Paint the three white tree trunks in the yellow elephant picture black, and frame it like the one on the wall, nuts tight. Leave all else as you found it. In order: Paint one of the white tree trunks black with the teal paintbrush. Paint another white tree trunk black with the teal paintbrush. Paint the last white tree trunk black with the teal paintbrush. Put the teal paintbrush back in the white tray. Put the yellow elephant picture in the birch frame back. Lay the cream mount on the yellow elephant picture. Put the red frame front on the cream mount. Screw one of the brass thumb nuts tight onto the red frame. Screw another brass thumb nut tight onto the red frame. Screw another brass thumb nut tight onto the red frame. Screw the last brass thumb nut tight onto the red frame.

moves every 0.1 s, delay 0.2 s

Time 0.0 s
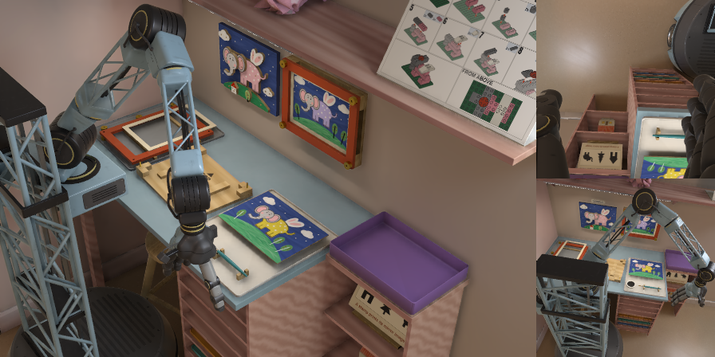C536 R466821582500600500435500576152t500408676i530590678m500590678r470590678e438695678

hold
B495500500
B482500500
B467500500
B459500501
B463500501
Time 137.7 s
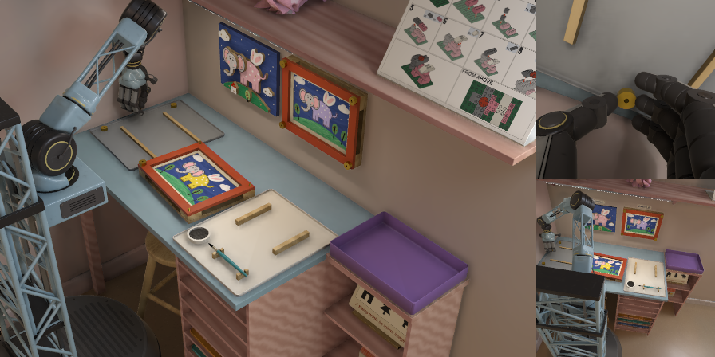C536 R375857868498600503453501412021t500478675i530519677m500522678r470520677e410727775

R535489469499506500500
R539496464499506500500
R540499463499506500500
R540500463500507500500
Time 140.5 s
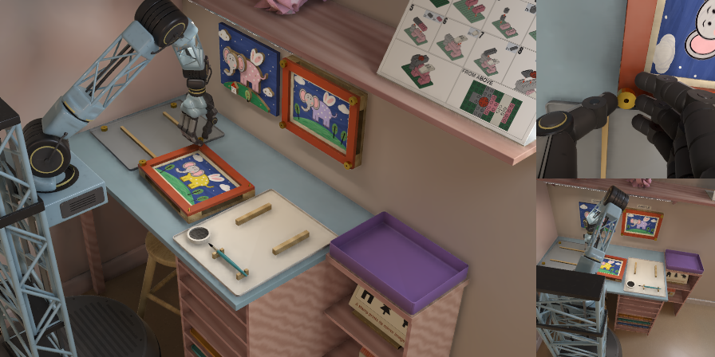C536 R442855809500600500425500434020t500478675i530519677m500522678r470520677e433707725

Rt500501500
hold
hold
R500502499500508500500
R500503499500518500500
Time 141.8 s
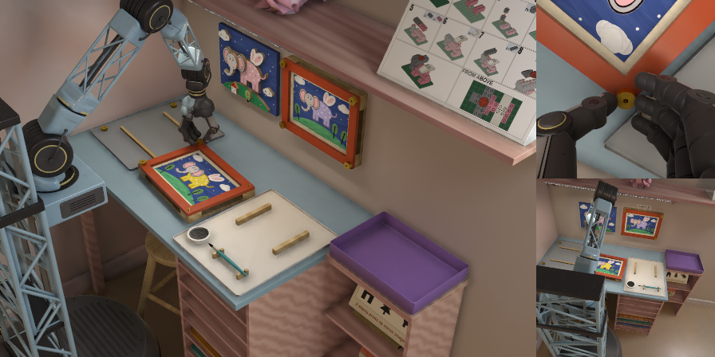C536 R443856809501600501407500536020t500478675i530519677m500521678r470519677e422701734

R499503500500552500500
R499503500499552500500
R499503500500552500500t500507498
R499503500500553500500
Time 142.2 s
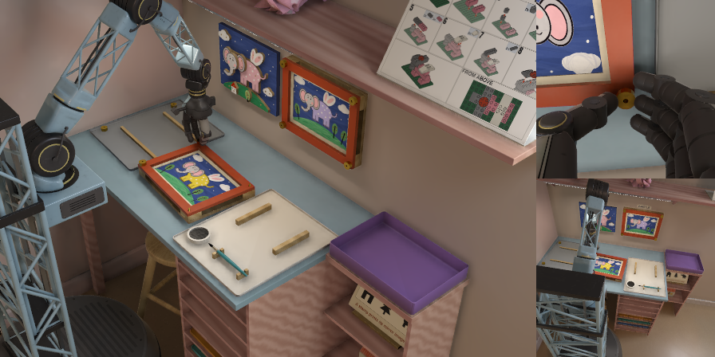C536 R443856808501600500458500591019t500479675i530517677m500521678r470518677e413698741

R499502501500554500500
R500503501500554500500
R500503501500555500500
R500503501500555500500m500492498
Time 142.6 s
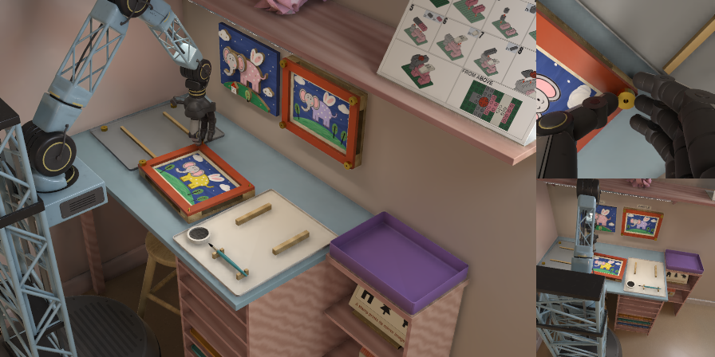C536 R443856808500600500535500594019t500479675i530517677m500521678r470517677e404697748

R500503501500554500500
R500502501500554500500
R500503501500555499500
R500503501500555499500
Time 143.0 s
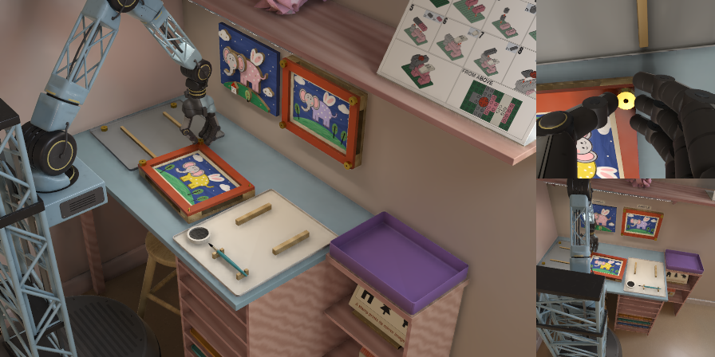C536 R443856808500600499592500540019t500479675i530517677m500521678r470517677e396697755

R500502501500554499500
R501503500500553500500
R501503500500552500500
R501502500500552499500
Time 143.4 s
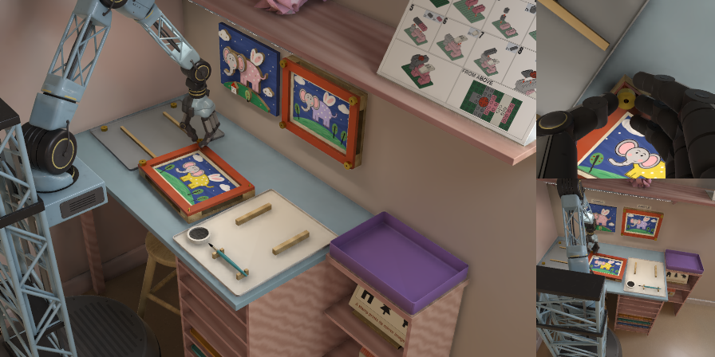C536 R443856808500600500592500461019t500479675i530517677m500521678r470517677e387698762

R501502500500552499500
R500503500500552500500
R501503499499552500500
R500502499499551500500
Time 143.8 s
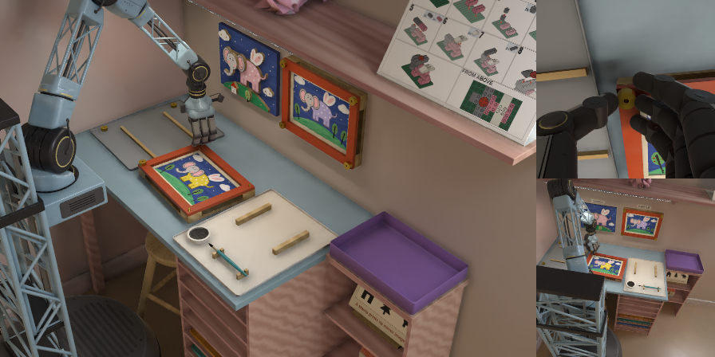C536 R443856808500600500539500408019t500479675i530517677m500521678r470517677e378700768

R500503499499550499500
R500503499500550500500i500499499m500491497r500499499
R500503499500550500500
R500502499499537500500
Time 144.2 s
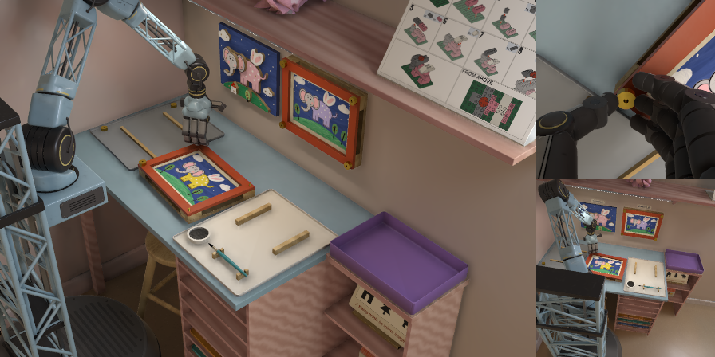C536 R443856808500600500465500406019t500479675i530517677m500521678r470517677e370704775

R500502499499517500500
hold
hold
R500501499
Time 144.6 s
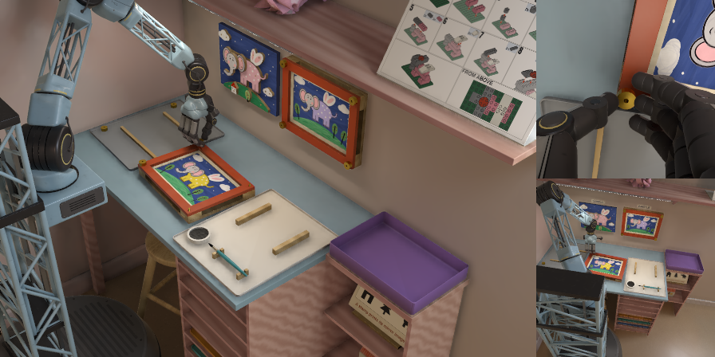C536 R443856808500600500429500429019t500479675i530516676m500521678r470516676e364708780

R500495499500499500500t500503499m500496499
R500489499500495500500t500499500m500500501
R500490500500478500500i500501500m500501500r500501500
R500496500500461500500t500495501i500505501m500505501r500504501
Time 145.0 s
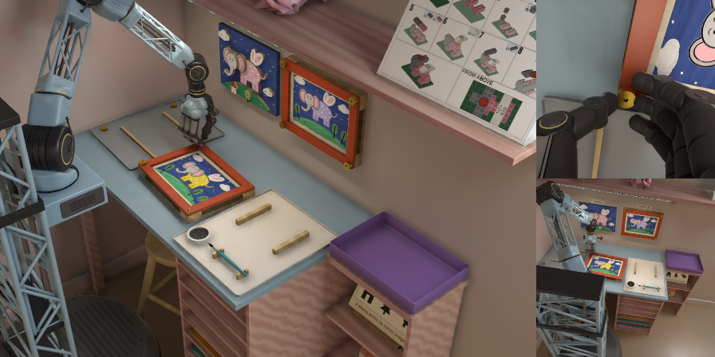C536 R443855808500600500431500428016t500480675i530516676m500520678r470516676e364708780

R500500500500453500500t500492501i500510502m500507500r500509502
R500500499500451500500t500492501i500510502m500506500r500510502
R500500500500450500500i500508501
R501500500500450500500t500496500
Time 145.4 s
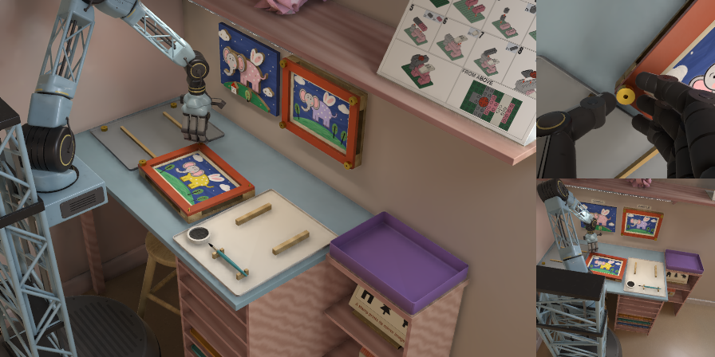C536 R443853808501600500481500402027t500475675i530522677m500525678r470522677e368703774

R500500500500450501500m500501500r500502500
R500499500500449501500
R500500500500449500500
R500500500500449500500
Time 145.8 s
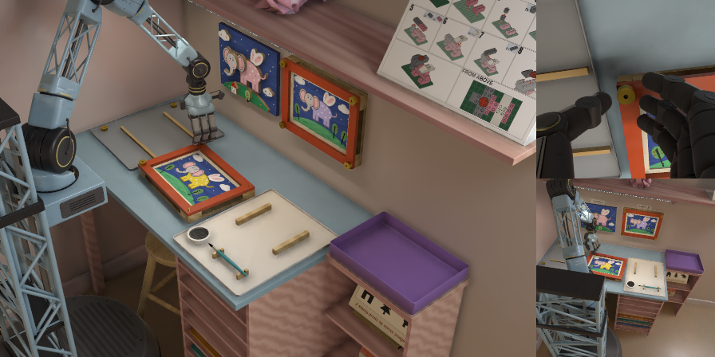C536 R443853808500600499554500416034t500470676i530528678m500528678r470527678e377699767

R500500500500449500500
R500500500500450501500
R500500499500450501500
R500499500501449500500
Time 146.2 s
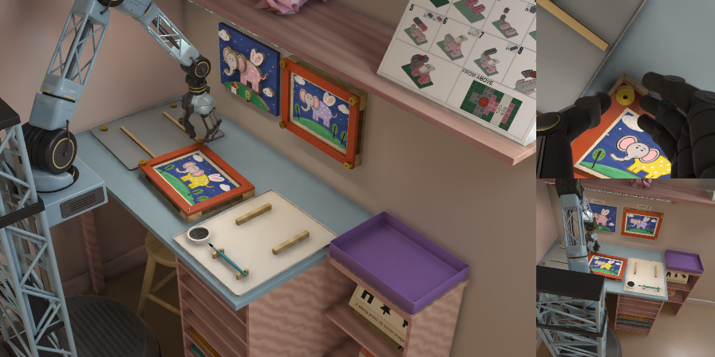C536 R443853808501600499597499477035t500470676i530528678m500528678r470528678e385696761

R500499500501449500500
R500500500500449501500
R500501500500449501500
R500500500500449500500
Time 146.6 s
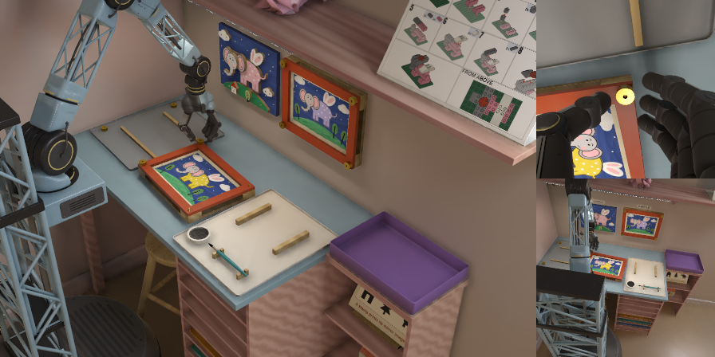C536 R443853808501600500586499551035t500470676i530528678m500528678r470528678e393695754

R500499499500450500500
R500500500500450500500
R500501500500449501500
R500500500500449501500
